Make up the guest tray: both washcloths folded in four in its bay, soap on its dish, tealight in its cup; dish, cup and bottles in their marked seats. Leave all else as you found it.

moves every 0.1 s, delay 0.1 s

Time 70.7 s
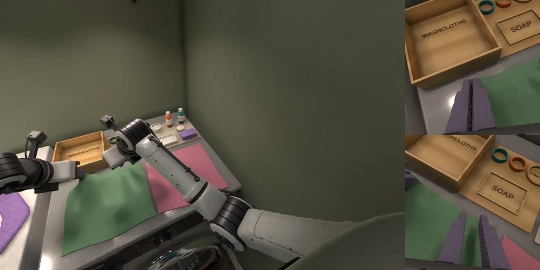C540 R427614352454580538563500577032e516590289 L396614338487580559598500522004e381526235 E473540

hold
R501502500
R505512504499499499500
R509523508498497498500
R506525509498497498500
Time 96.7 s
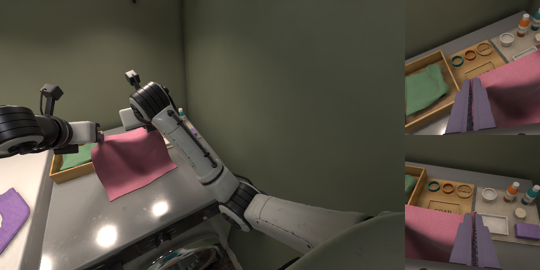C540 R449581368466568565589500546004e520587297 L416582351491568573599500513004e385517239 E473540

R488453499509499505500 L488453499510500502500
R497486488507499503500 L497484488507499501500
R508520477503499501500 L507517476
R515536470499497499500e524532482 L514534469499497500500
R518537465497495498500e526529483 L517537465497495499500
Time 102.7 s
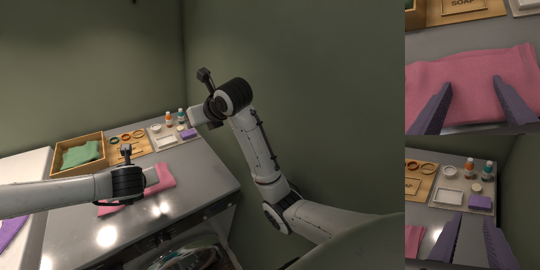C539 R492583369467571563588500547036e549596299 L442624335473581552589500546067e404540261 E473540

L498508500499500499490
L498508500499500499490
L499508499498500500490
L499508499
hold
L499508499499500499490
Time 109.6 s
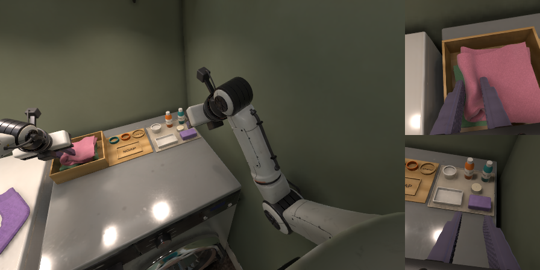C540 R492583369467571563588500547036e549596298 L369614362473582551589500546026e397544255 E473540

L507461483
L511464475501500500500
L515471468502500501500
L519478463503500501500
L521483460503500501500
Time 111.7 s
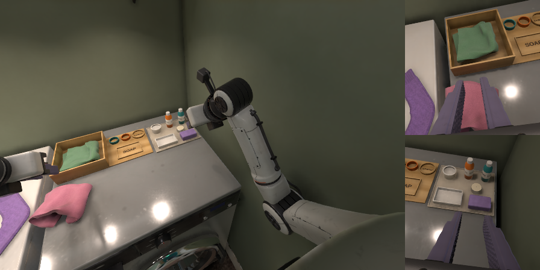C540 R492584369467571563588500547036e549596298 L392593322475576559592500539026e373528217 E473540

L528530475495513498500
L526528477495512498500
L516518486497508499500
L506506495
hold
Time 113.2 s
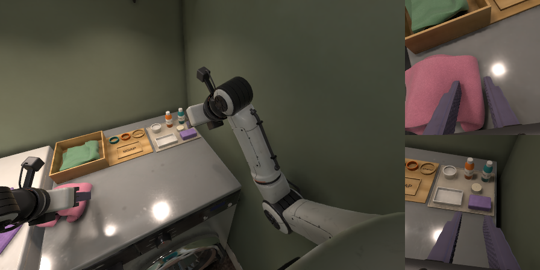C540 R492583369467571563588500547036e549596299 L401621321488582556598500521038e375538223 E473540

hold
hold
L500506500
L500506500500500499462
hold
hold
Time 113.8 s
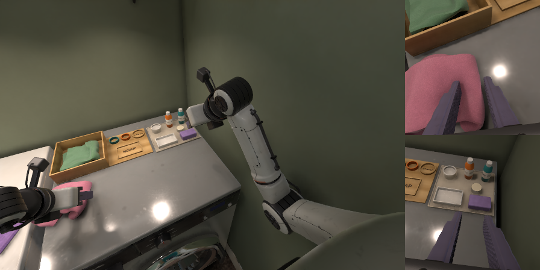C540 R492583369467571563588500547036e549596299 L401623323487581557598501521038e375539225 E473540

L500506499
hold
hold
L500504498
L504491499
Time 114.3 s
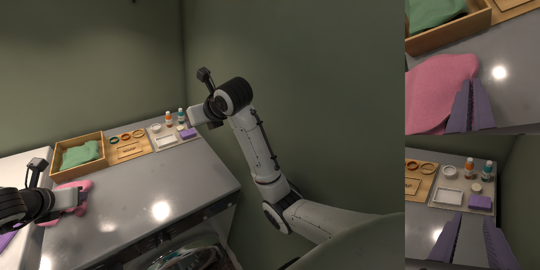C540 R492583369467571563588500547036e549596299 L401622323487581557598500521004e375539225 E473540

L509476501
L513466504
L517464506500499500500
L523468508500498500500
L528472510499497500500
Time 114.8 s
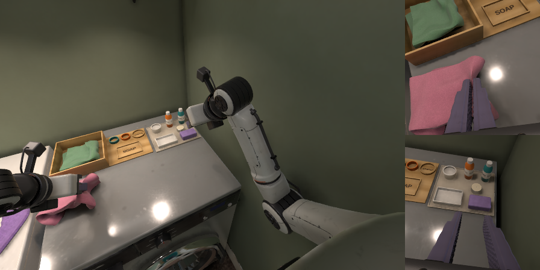C540 R492583369467571563588500547036e549596299 L406610324487582556598500522004e376533226 E473540

L533479511499497500500
L535486512500497500500e517490529
L535500512501497500500
L534512512501497500500
L533519512500497500500
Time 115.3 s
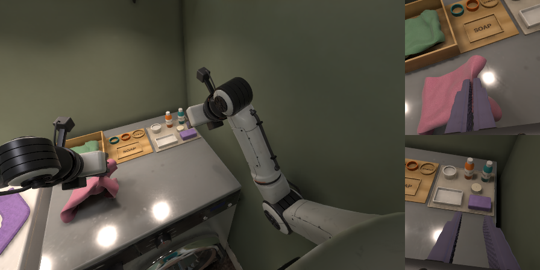C540 R492583369467571563589500547036e549596298 L424601330484582555596500528004e384529241 E473540

L532521511500497500500
L531522510500497499500
L529520510501498499500
L518512506
L506504502
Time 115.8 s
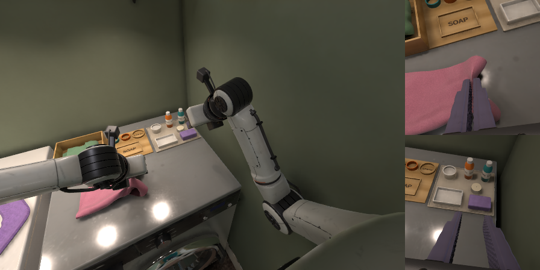C540 R492584369467571563589500547036e549596298 L441612337481582554595500533004e397536255 E473540

L500500500
hold
L500500500500499500500
R499502499 L500499500
R490516491497494498500 L497488499500499500500
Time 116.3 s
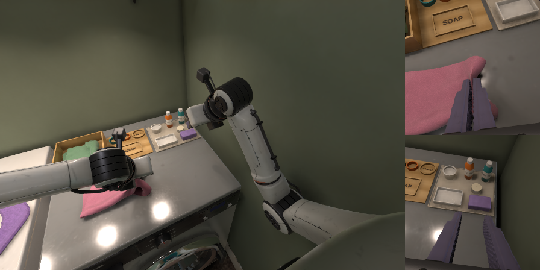C540 R492584369467571563588500547036e549596298 L443613337481582554594500533004e398537256 E473540

R479532481494488496500 L493476498500498500500
R474540476493485495500 L492470497499497500500
R475539476493485495500 L493471497499497500500
R485525484495490497500 L495481499
L498493500
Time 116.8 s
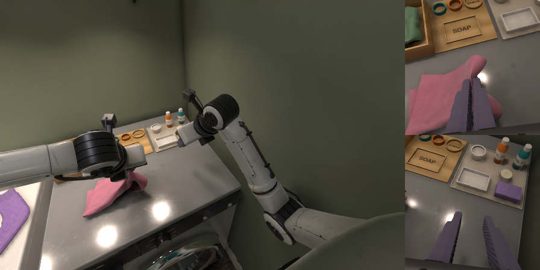C540 R482599360461579548577499563036e549599294 L440602336480582553593500536004e396531254 E473540

hold
hold
hold
R500500501 L501501501
R501501502 L508509508501501500500
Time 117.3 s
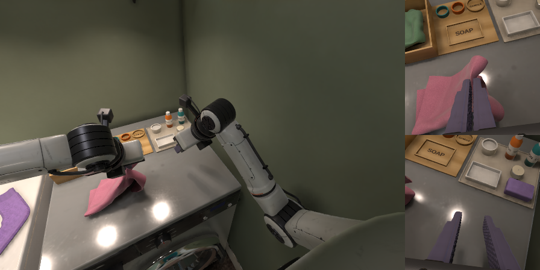C540 R480601358460580545575500566036e549600293 L439600336479582553593500536004e396530254 E473540

R503501503 L515517515501502500500
R505501504 L516521517500502500500
R505501504 L515520516
R504502503 L513521512
R504502503 L510522509
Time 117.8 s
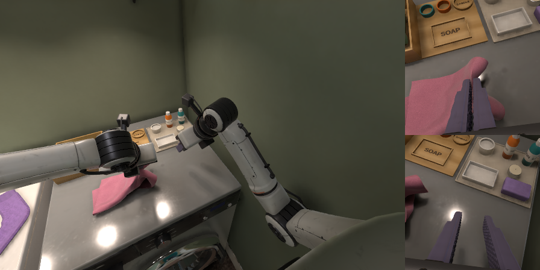C540 R482602360460580545575500566036e551599294 L446608343481582554594500534004e403535260 E473540

R504501504 L504521505
R504501504 L500520501
R504501504 L498520499
R504501503 L497519498500500500500
L497511499
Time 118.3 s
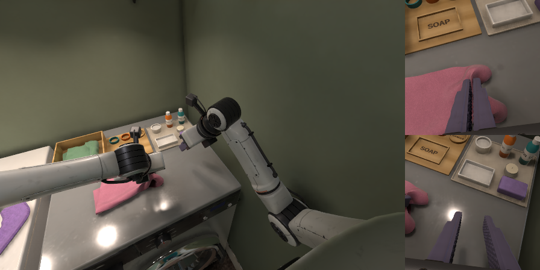C540 R484603362460580545575500566036e552599294 L448620345481582554594500534004e407542262 E473540

R501500501
hold
hold
L499504499499500500532
hold
hold
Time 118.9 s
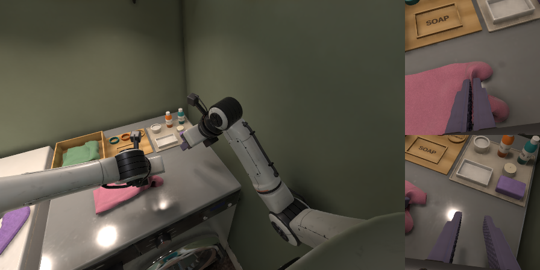C540 R485603362460580545575500566036e553599294 L448622345481581555594500533004e406543262 E473540

hold
hold
hold
R499500500 L499499500
R496501498 L499490499
R492503496 L498480496
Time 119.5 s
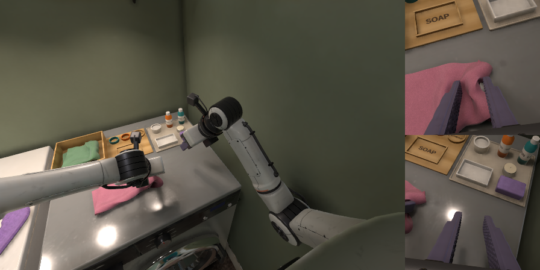C540 R485603362460580545575500566036e552599294 L448622345481582554594500533036e406543262 E473540

R486504494499501499500 L495475495500501500500
R480506493 L490476493500502500500
R475507491499501499500 L477481489500504500500
R472507489 L466485486500507500500
R470507488499501500500 L459491485500508500500
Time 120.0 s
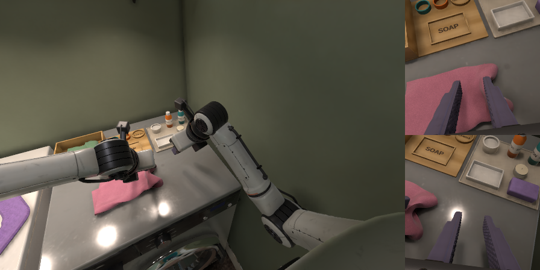C540 R476605359462581545576500565036e547599293 L442611341483582555595500530036e399536257 E473540

R470507488499501500500 L457496484500509500500
R471506489500501499500 L457502484499509500500
R472506490 L460505486499508500500
R483504493 L475504492500505500500
R495501497
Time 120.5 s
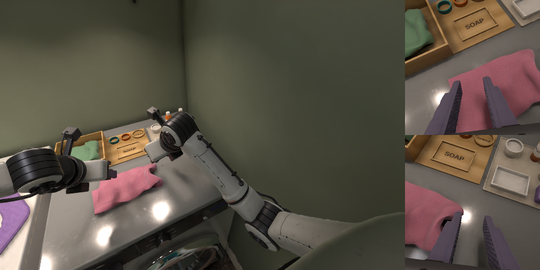C540 R459609352464582545577499564036e535599291 L418610332492582557599500513036e380533235 E473540

L500501500
L500500500
L499502501500499500500
L499513509500497500500
L499526517500495500500
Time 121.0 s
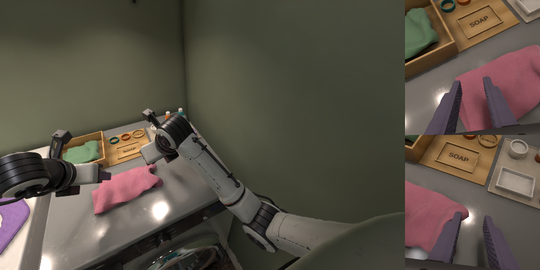C540 R459609352464582545577499564036e535599291 L417610332493582557599500513036e380533235 E473540

L498529519500495500500
L498525516500497500500
L497521513
L496517510500499500500
L497509506
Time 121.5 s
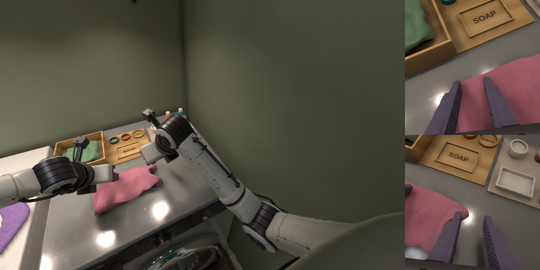C540 R459609352464582545577500564036e535599291 L416623341489582556598500519036e386541244 E473540

L498508501
R499501501499500500500
hold
L499508499499500500490
L499508499499500500490
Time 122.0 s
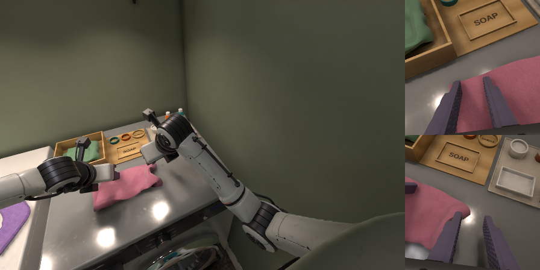C540 R459609352463582544577500564036e535599291 L415624343489582557598499520036e387542245 E473540

L499508499499500501490
hold
L498508498499499500490
L498508498499499500490
L498508497498500501491
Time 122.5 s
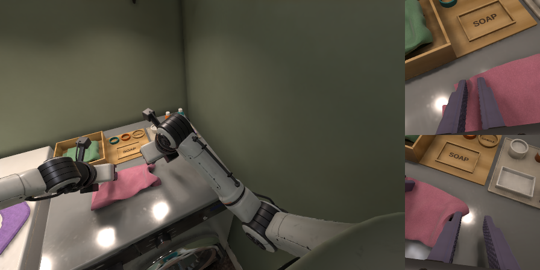C540 R459609352463582544577500564036e535599291 L416624343489581558598499519017e387542245 E473540

L498508498498500501492
L497508497498499500495
hold
hold
hold
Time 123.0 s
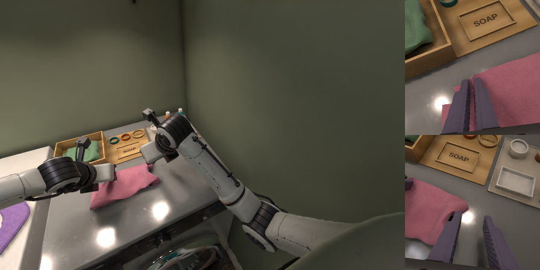C540 R459609352463582544577500564036e535599291 L416624343489581557598499520009e387542245 E473540

R499501500 L498506497
R495502498 L493497494
R490502496500499500500 L487488491
R488501494 L481484488
R489501494500499500500 L478486486
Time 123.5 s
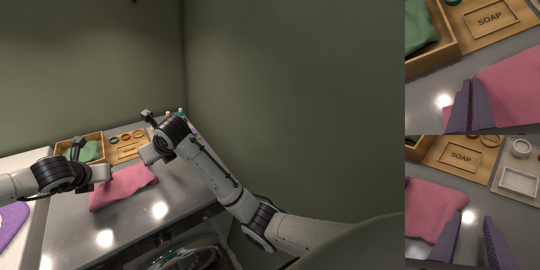C540 R457610351463582544577500564036e534598290 L413622341489582556598500520004e385540242 E473540

R489502494500499500500 L475493485500499500500
R488502494 L472498484500498500500e488494480
R488502494500499500500 L471500483500498500500e488494478
R490502495500498500500 L474499484500498500500
R494501497 L484499490
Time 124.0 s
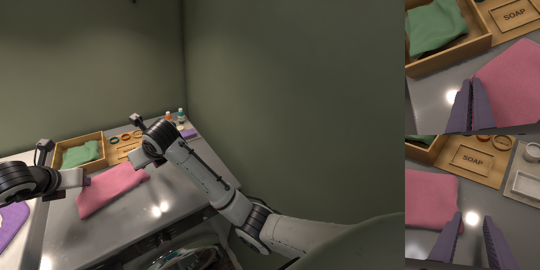C540 R450611348462582543576500565036e530598289 L399618333487582556598500522004e378536231 E473540

hold
hold
hold
hold
R508499501501499500500 L509481501503501501500
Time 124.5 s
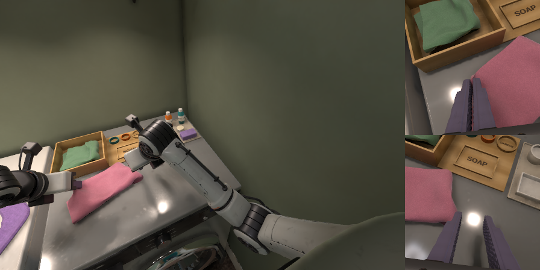C540 R449611347462582543575500566036e529598289 L395618330487582556597500523004e376536228 E473540

R516497503501498501500 L519462503506502501500
R520496503501497501500 L523454503506502501500
R520496504501497501500 L524456503506502502500
R519497504501497501500 L525457506507502502500
R519496504501498501500 L527458508507502501500
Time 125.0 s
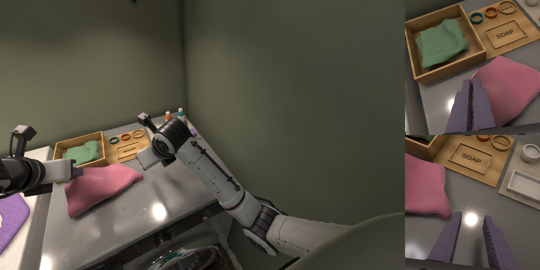C540 R457609348459581543572500569036e536600289 L404600331487576563598500520004e376530226 E473540

R519496503501498501500 L529460509506501501500
R519496503501497501500 L531461510507501501500e508484513
R519496504501497501500 L531461511507502501500e509482513
R518497504500498500500 L529464510506502501500
R511498502500499500500 L518478507504501501500
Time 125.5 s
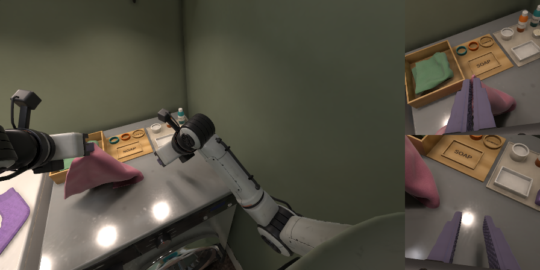C540 R467607350455579542568500573036e546601290 L420577336487567573598500518004e379522231 E473540

L506493503
R500500500
hold
L501500500500501500500
hold
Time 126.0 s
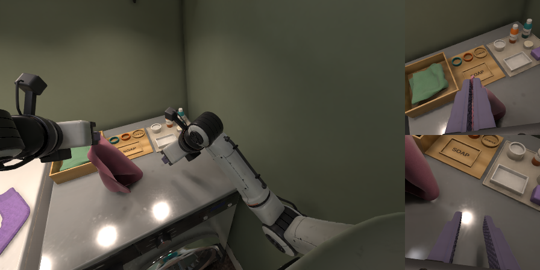C540 R470606351455579542568500574036e548602290 L425572338487564576599500517004e381520234 E473540

hold
hold
hold
hold
hold
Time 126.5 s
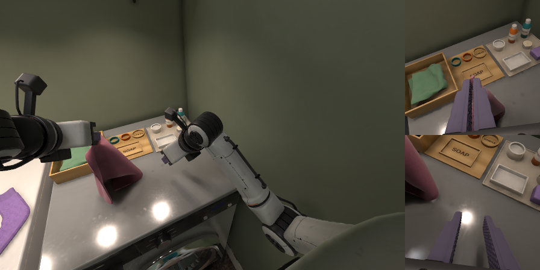C540 R470606351455579542568500573036e548602290 L425572338488564576599500516004e381520234 E473540

hold
hold
hold
hold
hold
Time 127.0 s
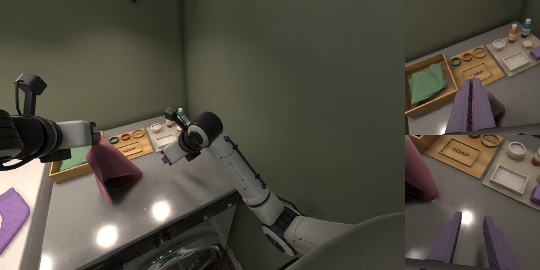C540 R470606351455579542568500574036e548602290 L425572338488564576599500516004e381520234 E473540

hold
hold
hold
hold
hold
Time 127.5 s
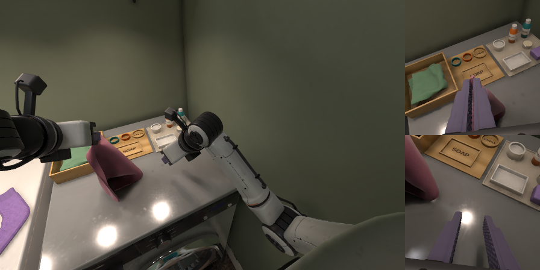C540 R470606351455579542568500574036e548602290 L425572338488564576599500516004e381520234 E473540

hold
hold
hold
hold
hold
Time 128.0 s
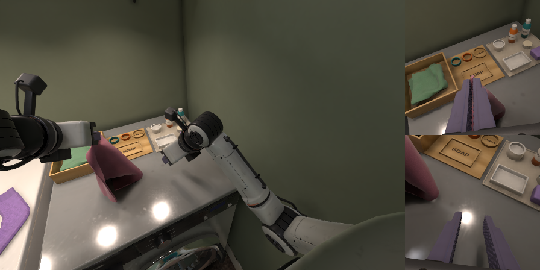C540 R470606351455579542568500574036e548602290 L425572338488564576599500516004e381520234 E473540

hold
hold
hold
hold
hold
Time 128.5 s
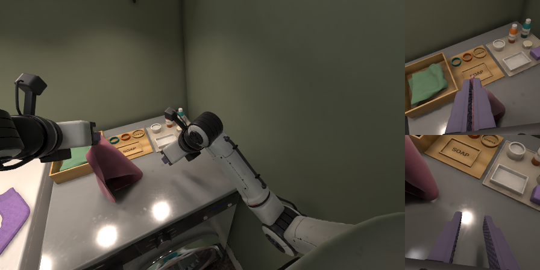C540 R470606351455579542568500573036e548602290 L425572338488564576599500516004e381520234 E473540

hold
hold
R499499499500499500500 L491504480498497500500
R497497498 L483509461496495499500
R495496497500499500500 L481516456494495498500
